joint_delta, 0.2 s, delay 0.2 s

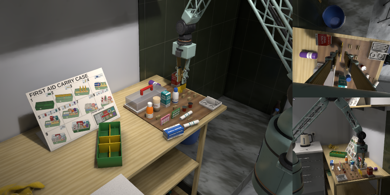R joints 10 41 108 0 31 -100, 760 -124 113, 0 0 -100, -100 0 0, 27. Torso joints 165. Camera -123 1015 847, 62 -58 -52, -69 -73 0

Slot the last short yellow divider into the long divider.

R500501501496497504500
